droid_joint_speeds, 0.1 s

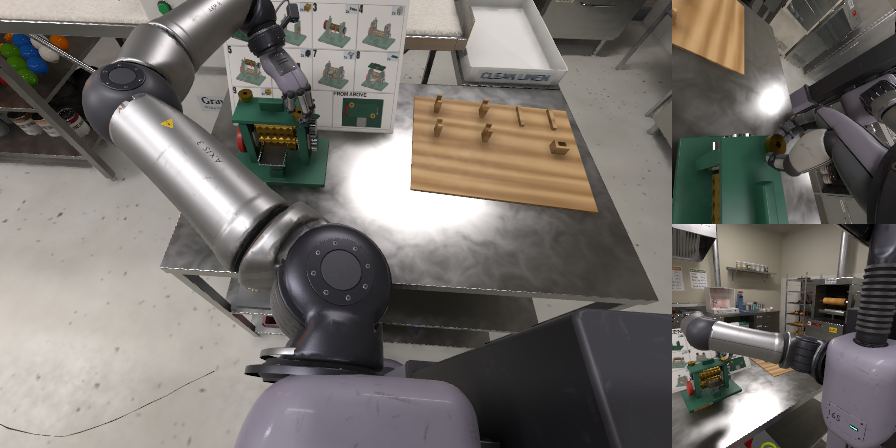R joints 105 30 -91 76 44 -106 117, 163 -550 163, 0 0 -100, -68 73 0, 22, tips 12 22 104, 20 56 106, 5 56 104, -9 36 47. Torso joints 715. Base. Head -86 60. Camera 56 -68 571, 4 -50 -87, -100 -7 0

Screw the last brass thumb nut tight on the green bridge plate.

[0.00, 0.00, 0.00, 0.00, 0.00, 0.00, 0.00, 0.92, 0.002, -0.017, 0.011, 0.000, 0.000, 0.000, 0.000, 0.000, 0.000, 0.000, 0.000, 0.000, 0.000, 0.000, 0.000, 0.00, 0.00, 0.00]
